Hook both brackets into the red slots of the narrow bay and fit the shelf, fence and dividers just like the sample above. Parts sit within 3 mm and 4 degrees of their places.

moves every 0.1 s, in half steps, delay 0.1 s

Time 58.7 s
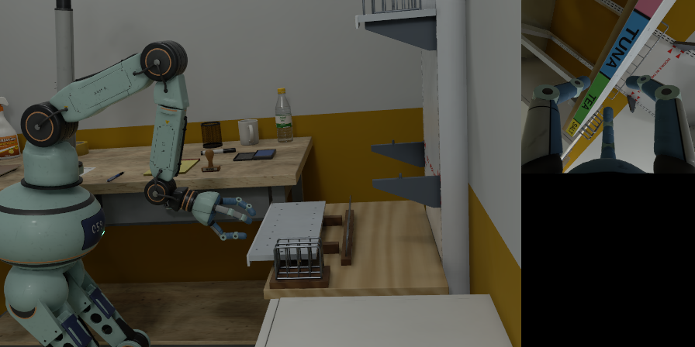C513 R483627663594530485530405495060t500462647i533519647m467519647e444529670

R534518497494500466500
R537508495497500481500
R543502493497500485500
R548498493498500487500t500509500i493496500m507496500
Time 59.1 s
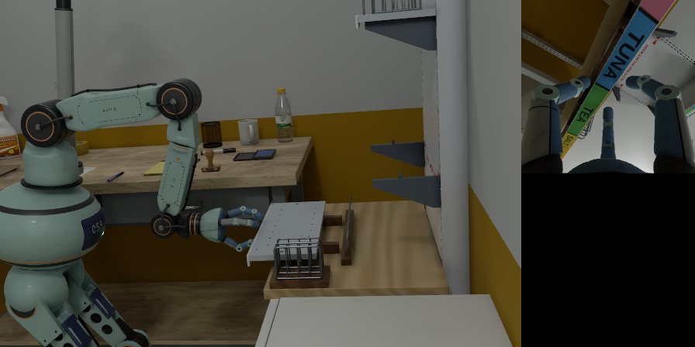C513 R492630662599505484505400499060t500462647i533519647m467519647e446542670

R548494493499500491500t500513500i490494500m510494500
R543490493499500496500t500513500i490494500m510494500
R538492492499500498500t500513500i489494500m510494500
R530498495t500513500i489494500m510494500
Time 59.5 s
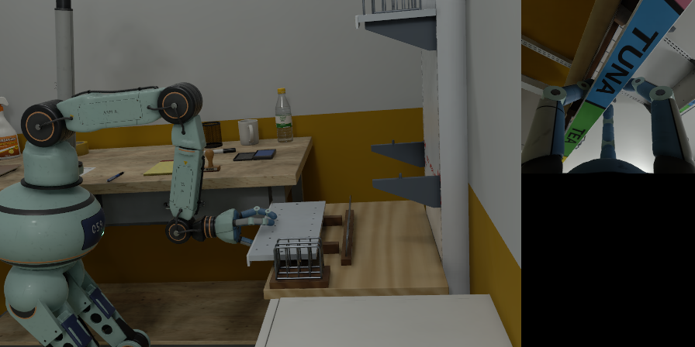C513 R502628660599500484500400500035t500475648i522513647m477513647e446542670

R518504498t500501499i489494500m510494500
R509506499t500505497i495496499m506496499
R502506499t500513494i491494494m509495494
R500506500t500522490i483490487m517490487
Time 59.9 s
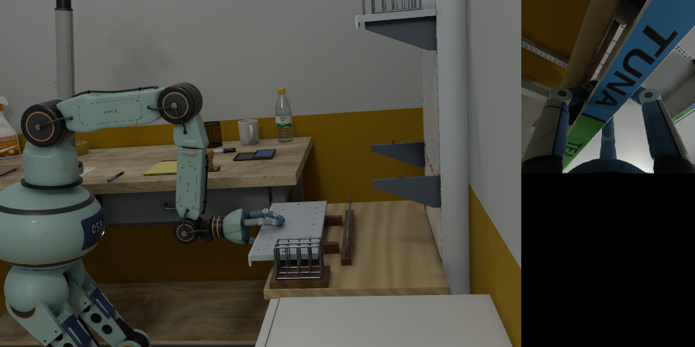C513 R504629660599500484500400500019t500479647i513508647m486508646e447543670

R500504500t500528484i474485477m526485478
Rt500530481i475482477m524483478
Rt500530481i479481481m521482482
Ri478482479m520482482
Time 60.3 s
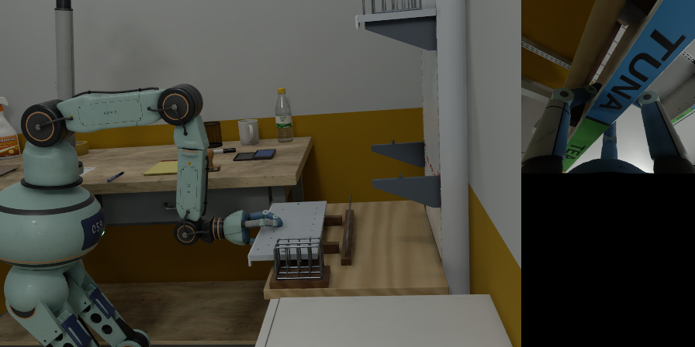C513 R504630660599500484500400500006t500484645i504508641m496508640e447543670

Ri480482480m520483482
hold
R500496500499500498500
R498480501499500496500i479482479
R498464501499500491500
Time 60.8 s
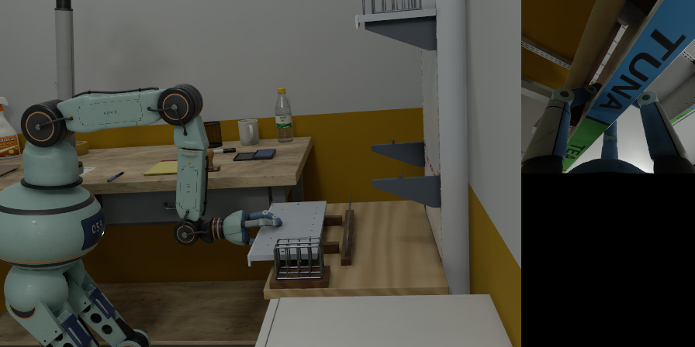C513 R504628660599499484499400500006t500484645i504508641m497508640e446543670

R500454500499500491500
R500450500499500491500
R500438500
R503428498498500494500
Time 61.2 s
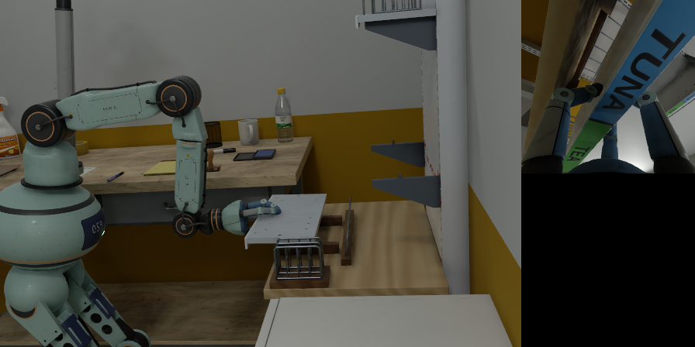C513 R504618660599495484495400501006t500484645i504507641m497508640e446535671

R512418497497500492500
R524420496500500493500
R542424494500500493500
R558428493
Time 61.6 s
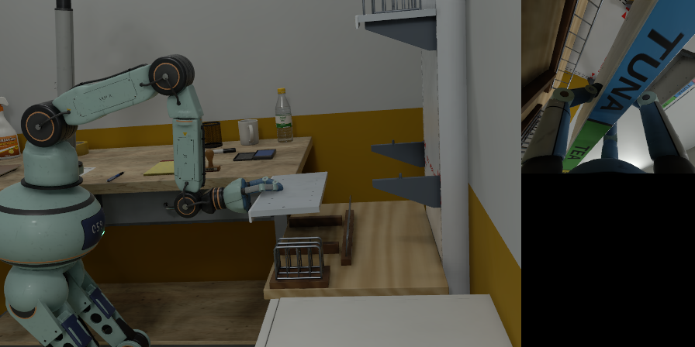C513 R511600659598491484491400501006t500484645i504507641m497508640e442520671

R573428491499502496500
R581424488498502494500
R583422489498500494500
R579426489
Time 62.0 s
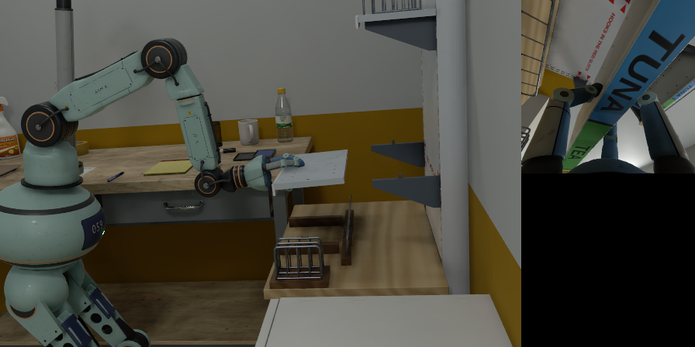C513 R529583657598488484488401502005t500484645i504507641m498508640e438511672

R559440492499500496500
R538460497
R518478498501500497500
R504492499
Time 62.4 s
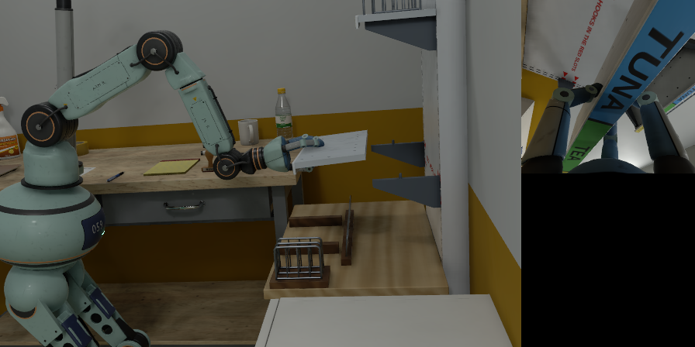C513 R536577656598487483487401502005t500484645i504507641m498508640e437507673

hold
hold
R528496496506500501500
R558496493509500503500
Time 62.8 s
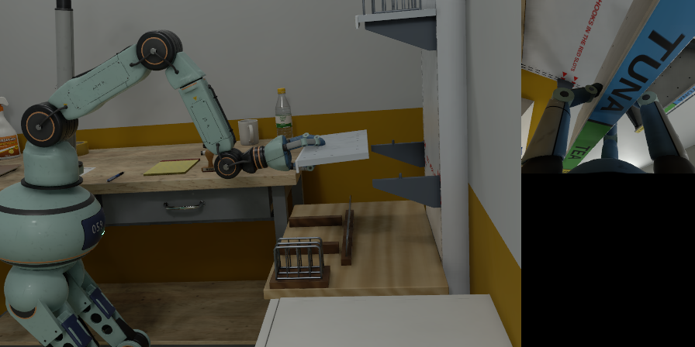C513 R540577655598489483488401499006t500484645i504507641m498508640e437508673

R577496490509502503500
R585498488508502505500
R589498487
R587500487
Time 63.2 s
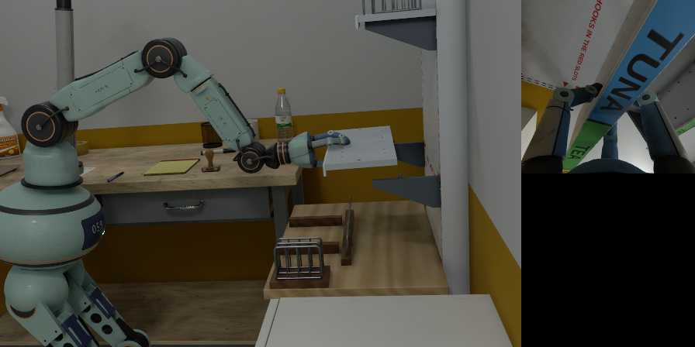C513 R559577652598493482492400495005t500484645i504507641m498508640e441515673

R573502488
R560500490
R532498494
R508496497
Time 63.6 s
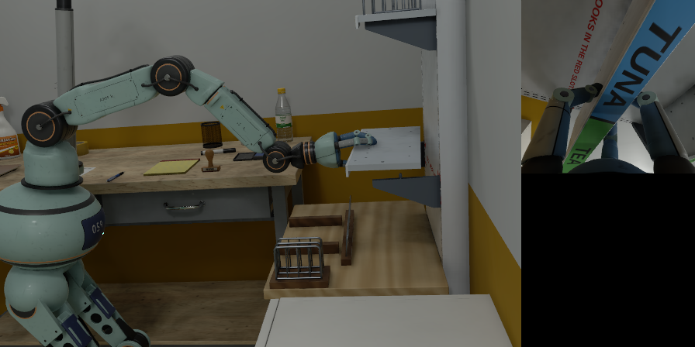C513 R570578651598493482492400495005t500484645i504507641m498508640e444525673

hold
hold
hold
hold
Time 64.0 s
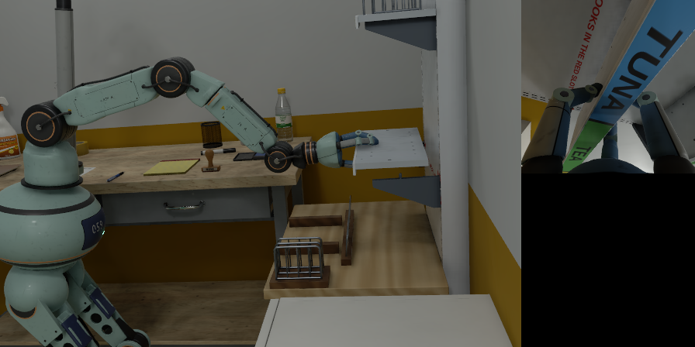C513 R570578651598493482492400496005t500484645i504507641m498508640e444525673

R500494500
hold
R500494500501500497500
hold
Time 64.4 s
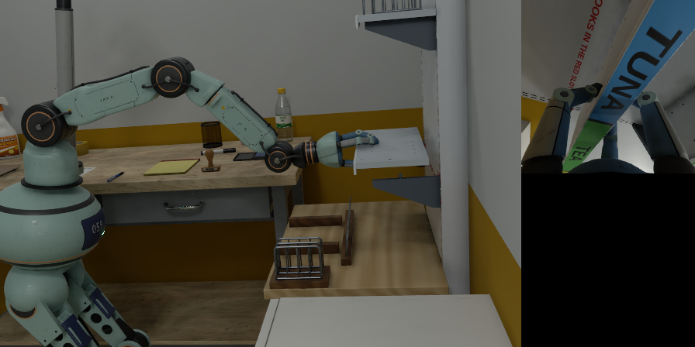C513 R570578650598493482492400495005t500484645i504507641m498508640e444525673

hold
hold
R503498493500494500500
R507502486498490501500
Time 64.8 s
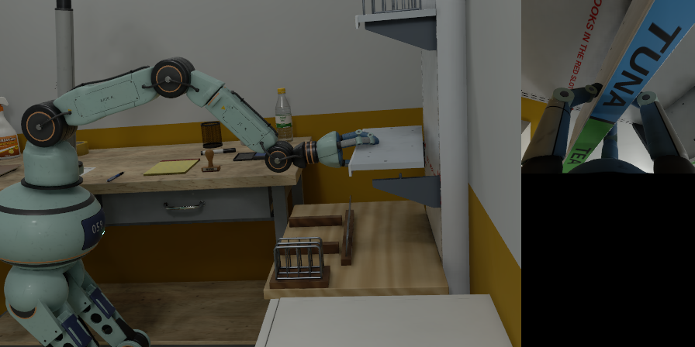C513 R570578650598493483492400495005t500484645i504507641m498508640e444526672

R512504485498492501500
R515506493
R513504498
R507504500
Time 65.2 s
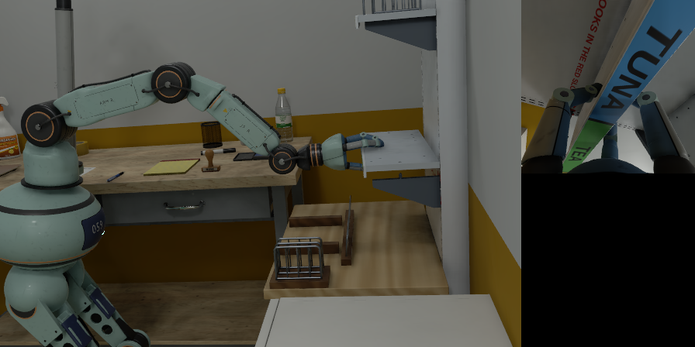C513 R573580648599494487494400495006t500484645i504507641m498508640e444530670

R502506499501500497500m518483481
R499506498
R500506500
R498508501
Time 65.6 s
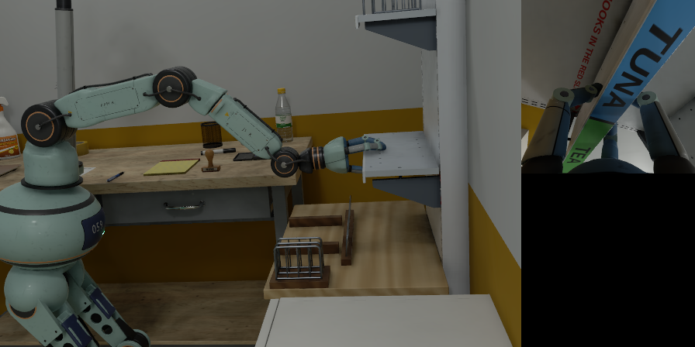C513 R574582648599494487493400495005t500484645i504507641m498508640e445532670

R498510501
R498508501
R498504501
R500500500
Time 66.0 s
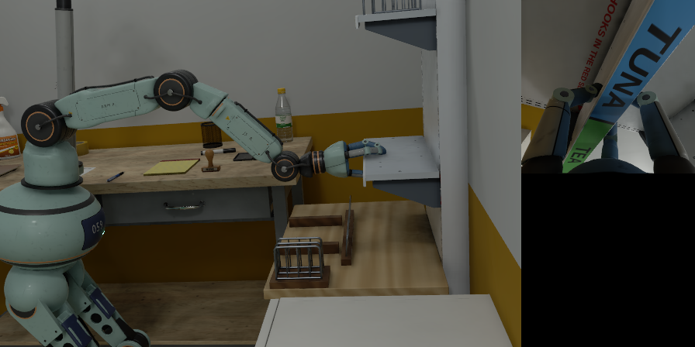C513 R574584648599494487493400495005t500484645i504507641m498508640e445534670

hold
hold
R497496499
hold
R498498501500500500500t500523487i483486485m515487487
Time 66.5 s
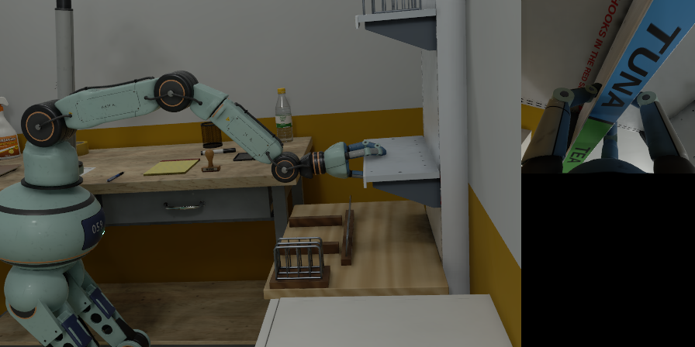C513 R574585648599494487493400495005t500484645i504507641m498508640e445534670

Rt500508496i494495496m505495496
Rt500499500i501500500m499500500
Rt500497500i503502500m497501500
Rt500496499i504503500m496503500
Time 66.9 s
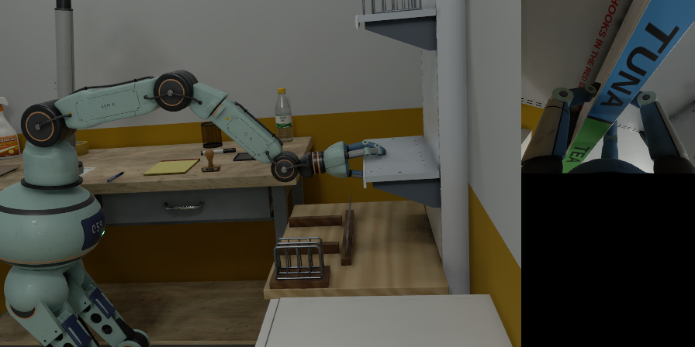C513 R574584648599494487493400495009t500481646i506508642m496508641e445534670

Rt500484500i518509503m481508504
Rt500473499i525512504m473512505
Rt500480501i524510504m474510505
Rt500491500i516506502
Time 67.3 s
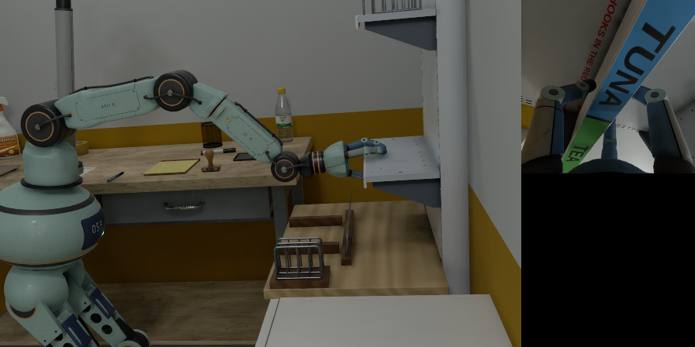C513 R574584648599494487493400495048t500461646i524516645m477516645e445534670

Rt500501501i508503501m491503501
R500500500498500497500
R499500503492504484500i502501500
R496500505485508474500
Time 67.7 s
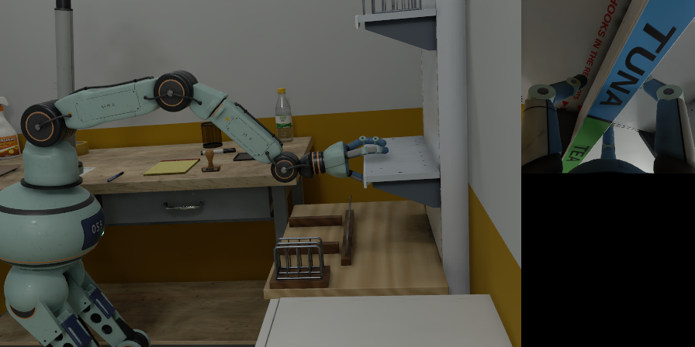C513 R574584648598488486488401498066t500458647i535521646m465521646e446537670

R479504509490506488500
R461504509498504508500m499500500
R446498509503502519500
R436500511504500524500
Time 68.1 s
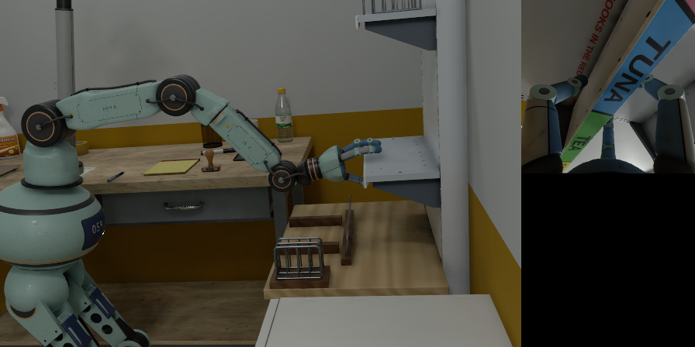C513 R566585650598489483489401502067t500458647i536521646m464521646e445530671

R429498513506500527500
R431496511504500528500
R455498508503500519500
R485502503
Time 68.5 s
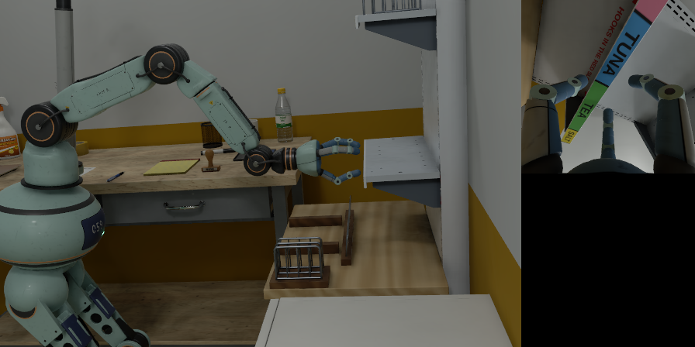C513 R552584652598507483506400499067t500458647i536521646m464521646e439512672

hold
hold
hold
hold
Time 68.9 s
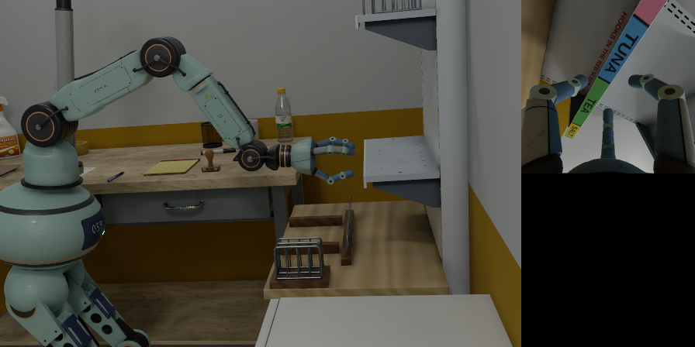C513 R553585652598507483507400499067t500458647i536521646m464521646e439512672

R495502503516500499500t500488500i510506500m490506500
R488506508534502497500t500478500i520511500m481511500
R484520513550504496500i518510500
R483536514560506497500
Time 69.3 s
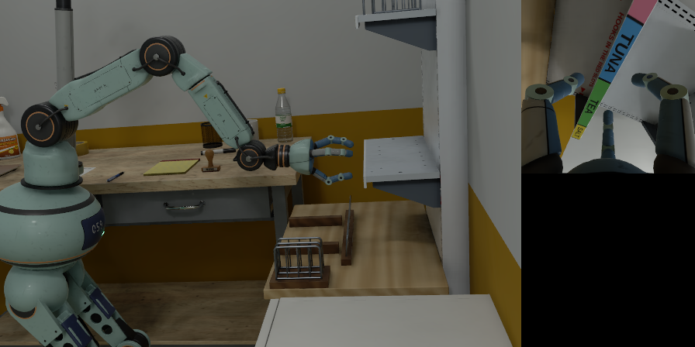C513 R551586653598509483506402481095t500443647i548528647m452528647e439511673

R483550511559508500500
R483560511559508500500m498501500
R483568514558508501500
R483572514553508501500
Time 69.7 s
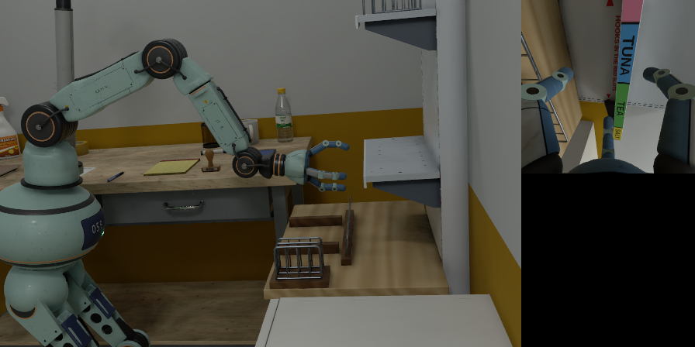C513 R547600657597517484502424435111t500436647i555532647m445532647e441516674

R485572510547510503500
R487572509543510503500
R490560507532506501500
R493544504520504501500
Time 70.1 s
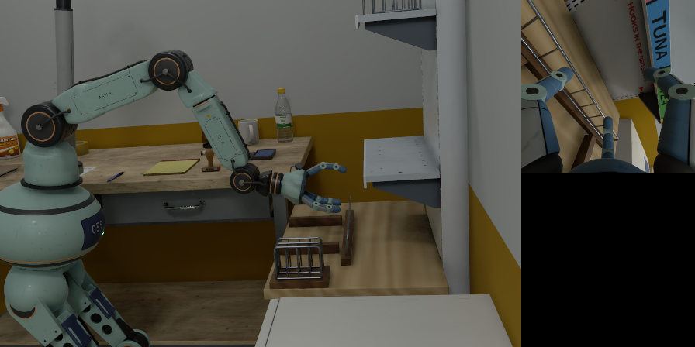C513 R544614659596523484499446416111t500436647i555532646m445532647e444524674

R497522502510502501500
hold
hold
R513500498502500506500
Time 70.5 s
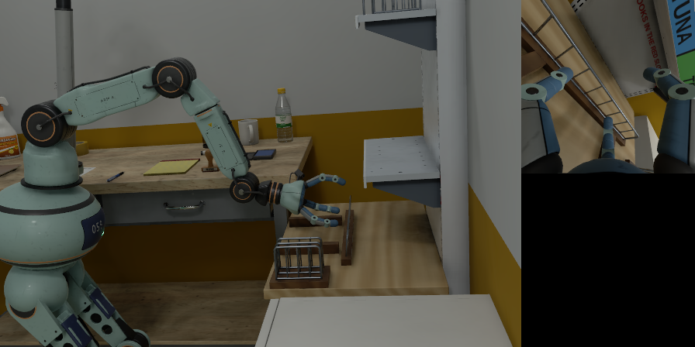C513 R543618659596524484498451413111t500436647i555532646m445532647e444526674

R527502497503500512500
R533502495502500513500
R533504493500500512500
R536510493502500506500
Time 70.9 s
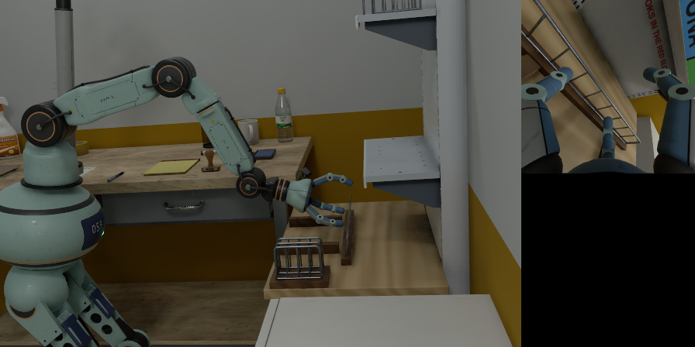C513 R549619658594532484501453412111t500436647i555532646m445532647e444526674

R541514493
R543516493501500502500
R543516493
R539514494
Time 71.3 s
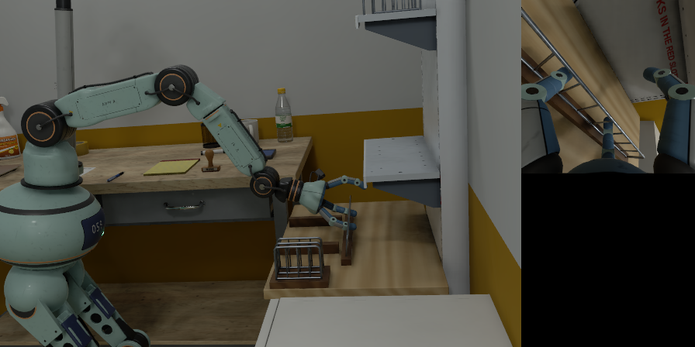C513 R558622656593534485502453412111t500436647i555532646m445532647e446535674

R533512495
R519506497
R506502498
hold
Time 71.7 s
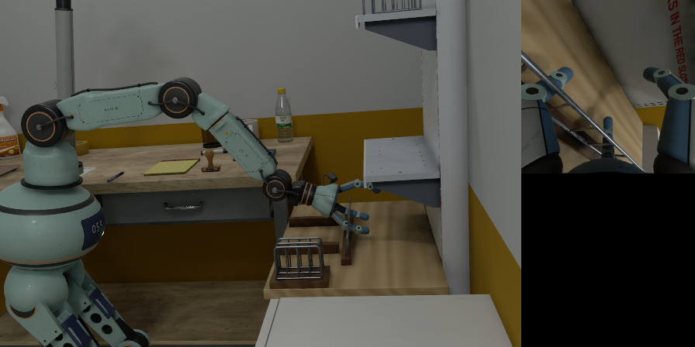C513 R564624655593534484502453412111t500436647i555532646m445532647e447540674

Rt500507500i495497500m505497500
Rt500513500i489494500m511494500
Ri489494500
Ri489494500m511494500
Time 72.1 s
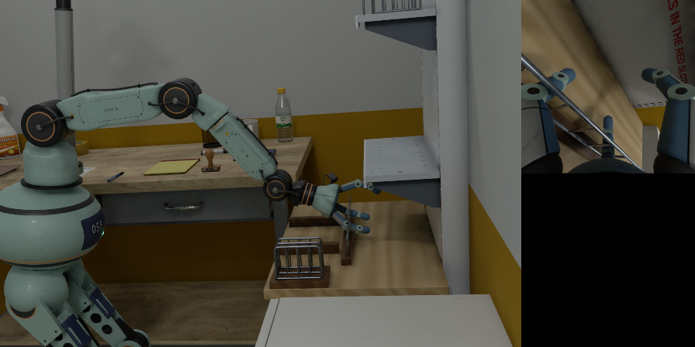C513 R564624655593534485502453412096t500445647i549528646m451528647e447540674

Rt500503500i490494500m510494500
Rt500503500i490494500m510494500
Rt500505500i490494500m510494500
Rt500511500i490494500m510494500
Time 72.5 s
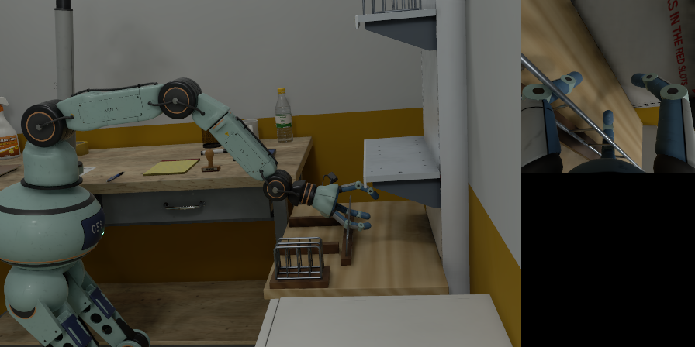C513 R564624655593534485502453412071t500451647i536521647m464521647e447540674

Rt500512500i490494500m510494500
Rt500512500i490494500m510494500
Rt500513500i490494500m498501500
Rt500513500i490494500m496502500
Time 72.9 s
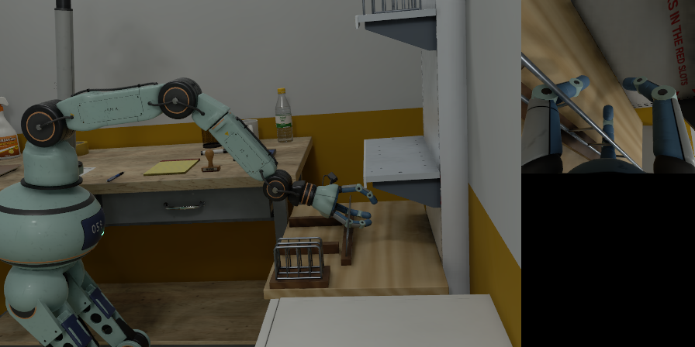C513 R564624655593534485502453412047t500466647i524514647m472516647e447540674

Rt500501499i498499499m505497499
Rt500501498i496497497m515491496
Rt500503497i492495494m522487492
Rt500507497m516491494
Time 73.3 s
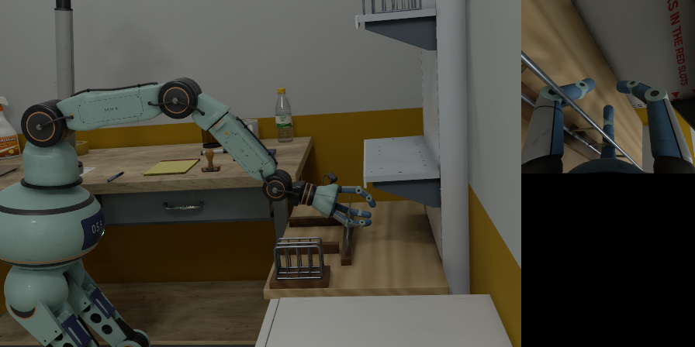C513 R564624655593534484502453412035t500469645i517510644m478514644e447540674

Rt500507498m508495497
R502500503i498499500m503496501
Rm502495500
hold
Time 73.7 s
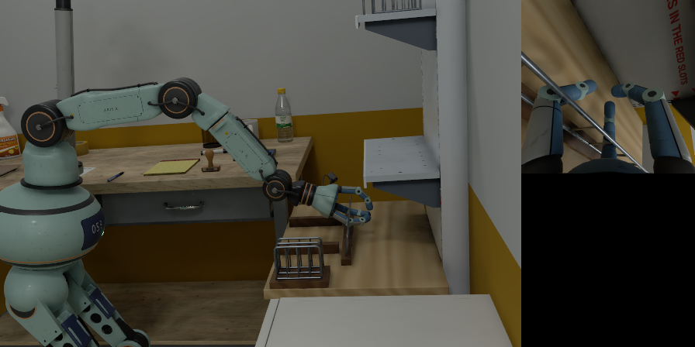C513 R564624655593534484502453411027t500473644i512507642m480514644e447540674

Rm505493498
R504498502
R504484502
R504468502
R492460503498498497500
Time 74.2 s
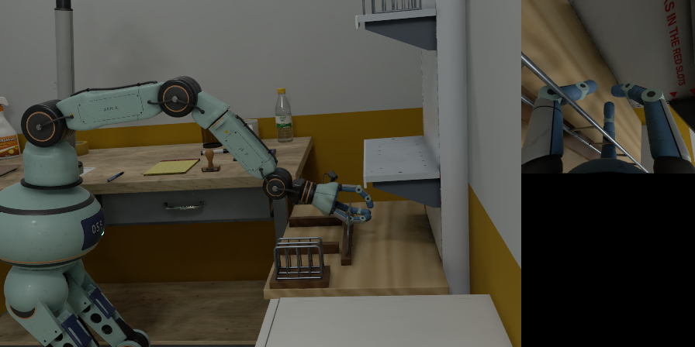C513 R564621655593534484502453412026t500473644i512507642m481513643e446537674

R476456504498500494500
R458440506498500489500
R448422508498500487500
R452402507498500489500m503493499
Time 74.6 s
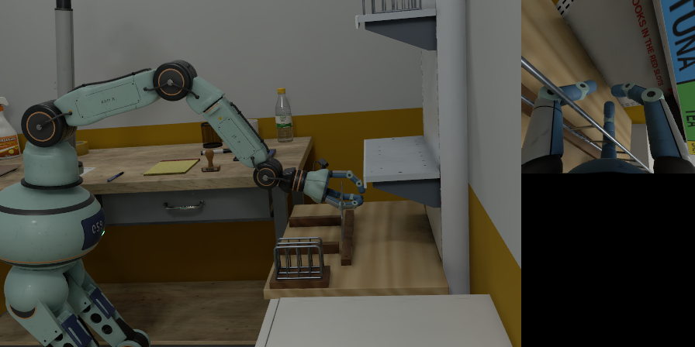C513 R556607657595526484499452412026t500473644i512507642m481513643e443523674

R466392506498500494500
R481386503499500496500
R491384501
R497382499
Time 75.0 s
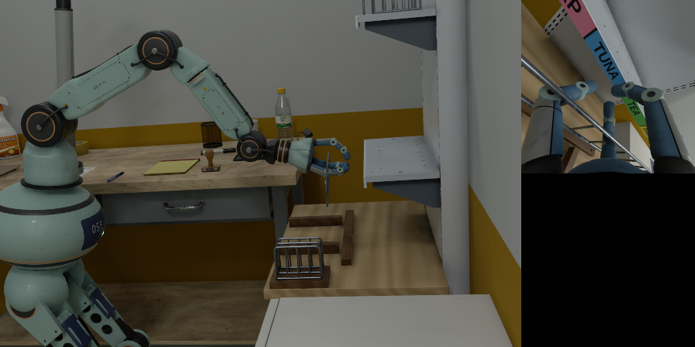C513 R551580658596523484497452413027t500473644i512507642m480512644e435503675

R504384499
R539412494
R581444488
R604480485
